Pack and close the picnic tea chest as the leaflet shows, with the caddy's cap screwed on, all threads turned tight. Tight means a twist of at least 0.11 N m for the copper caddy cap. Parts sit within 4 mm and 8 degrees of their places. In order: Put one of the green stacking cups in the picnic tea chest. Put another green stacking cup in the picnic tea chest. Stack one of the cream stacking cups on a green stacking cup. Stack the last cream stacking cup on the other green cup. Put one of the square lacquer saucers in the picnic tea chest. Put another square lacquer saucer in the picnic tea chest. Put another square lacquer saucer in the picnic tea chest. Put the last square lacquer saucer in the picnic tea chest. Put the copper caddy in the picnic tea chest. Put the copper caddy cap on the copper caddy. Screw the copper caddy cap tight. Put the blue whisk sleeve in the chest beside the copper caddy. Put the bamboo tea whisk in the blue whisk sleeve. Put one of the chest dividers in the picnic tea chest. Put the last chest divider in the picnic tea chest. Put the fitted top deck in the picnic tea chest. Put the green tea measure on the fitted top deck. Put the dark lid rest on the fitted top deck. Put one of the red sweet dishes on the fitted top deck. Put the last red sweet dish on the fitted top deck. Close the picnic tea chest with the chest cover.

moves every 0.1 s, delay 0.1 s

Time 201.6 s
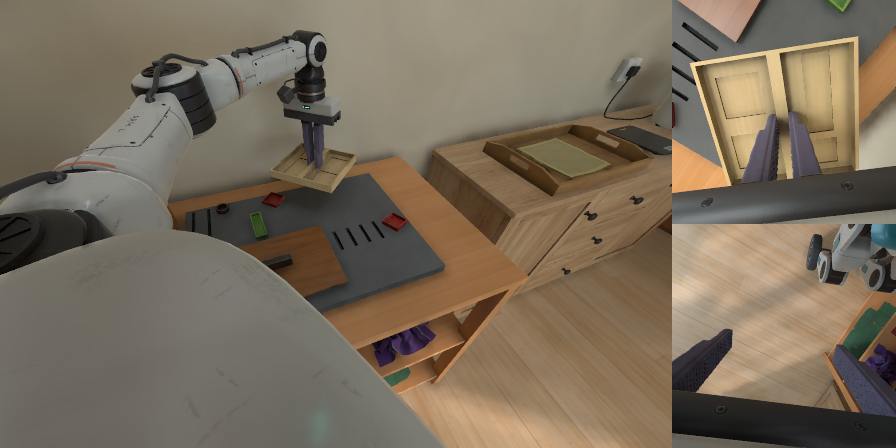C544 R589564191500600500435500576128e584526121 L484602408500600499409500541013e441539346 E549544

B500500506
L500500500500500500500 B500500516
B500500528
R500500501 L498500500 B500500539
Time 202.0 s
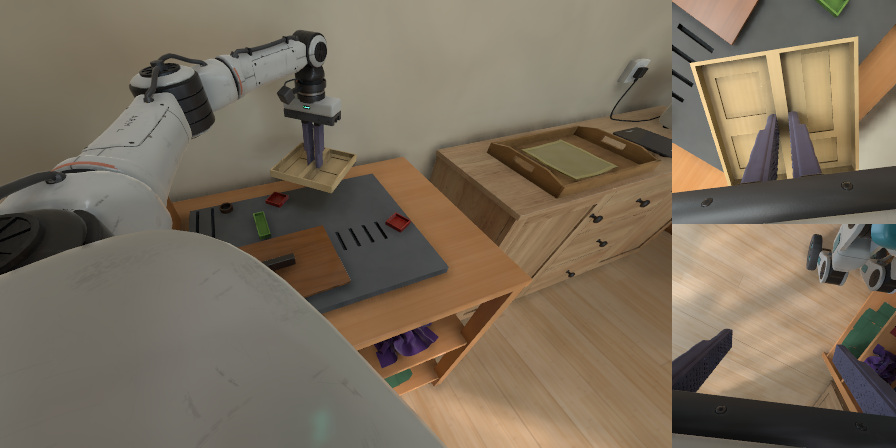C544 R589565191500600500435500576128e584526122 L484602408500600500409500541013e441539346 E549544

B500500549
B500500557
L500500500 B500500564
R500500501 L499500500 B500500570
